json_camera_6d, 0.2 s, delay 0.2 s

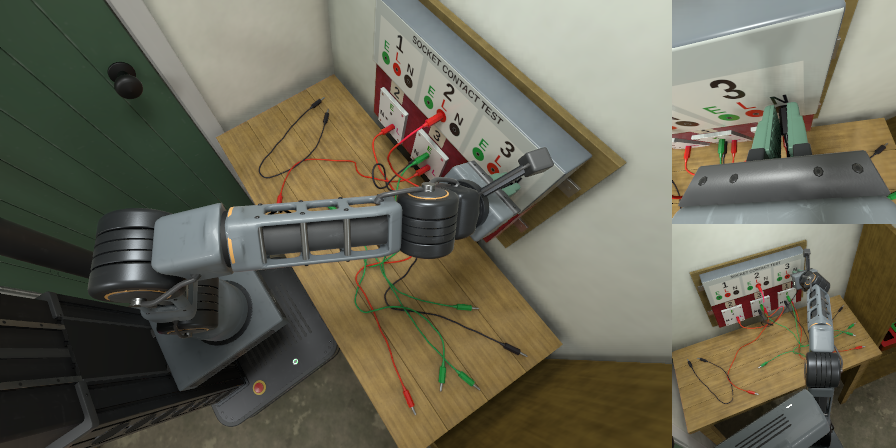R 252 -54 503, 77 -27 58, 53 78 -34, 12. Base. Camera 1541, -7 -36 -93
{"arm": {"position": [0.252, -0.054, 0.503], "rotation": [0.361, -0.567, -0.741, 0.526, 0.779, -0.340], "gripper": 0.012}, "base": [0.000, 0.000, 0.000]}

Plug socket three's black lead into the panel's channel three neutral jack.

{"arm": {"position": [0.252, -0.053, 0.503], "rotation": [0.361, -0.568, -0.740, 0.525, 0.779, -0.342], "gripper": 0.027}, "base": [0.000, 0.000, 0.000]}
